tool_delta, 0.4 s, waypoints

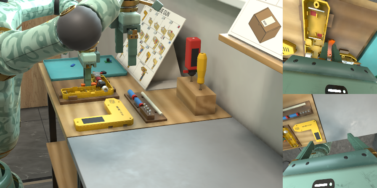R -37 355 1205, 0 100 1, 32 1 -95, 110. L -186 577 1589, 0 100 0, -29 0 96, 14. Base. Camera 616, 1 36 93, 100 -2 0

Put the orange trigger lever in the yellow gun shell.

R500500500 L500500500500500500510 B500500500
